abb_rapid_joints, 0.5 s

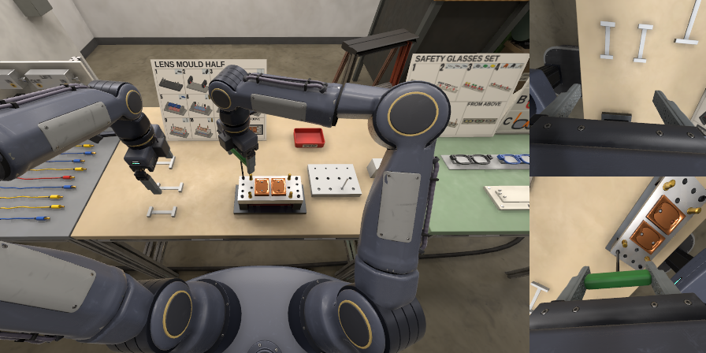R joints -15 49 45 79 -44 85 -65, 434 70 183, 0 0 -100, -76 -66 0, 83. L joints 0 6 -1 106 -21 69 -82, 388 279 187, 0 0 -100, 100 0 0, 110. Torso joints 513. Base. Head 0 55. Camera 45 1 656, 57 0 -82, 0 -100 0
T_ROB_R: MoveAbsJ [-14.8,48.9,45.2,79.1,-44.4,84.7,-64.6], vmax, fine, tool0;
T_ROB_R: g_MoveTo 83.1;
T_ROB_L: MoveAbsJ [-0.3,6.1,-0.6,105.6,-21.4,69.5,-82.4], vmax, fine, tool0;
T_ROB_L: g_MoveTo 110.0;
Set_torso [513.1];
Set_base [0.0,0.0,0.0];
Set_head [0.0,55.0];

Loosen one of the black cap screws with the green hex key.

T_ROB_R: MoveAbsJ [-9.7,54.1,56.9,78.7,-52.4,90.3,-126.1], vmax, fine, tool0;
T_ROB_R: g_MoveTo 70.0;
T_ROB_L: MoveAbsJ [-0.4,6.1,-0.5,105.6,-21.4,69.6,-82.4], vmax, fine, tool0;
